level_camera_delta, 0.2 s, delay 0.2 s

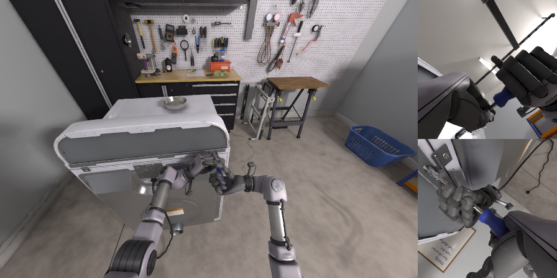R 7 434 320, -73 -69 -1, -68 73 4, 22, tips 22 6 125, 22 43 69, 5 42 69, -11 36 61, -27 38 55. L 51 483 403, 98 3 18, -3 100 0, 0, tips 14 -45 123, 21 -51 126, 5 -45 123, -11 -51 122, -30 -54 109. Base. Head 0 40. Camera 1385, 0 64 76, 100 0 0

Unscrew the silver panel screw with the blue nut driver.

R510490507498499523499t500500500i500500491m500500490r500503494l501495498 L493499503500499500501t507460474i498528485m500508495r500506497l499500500 B500500500
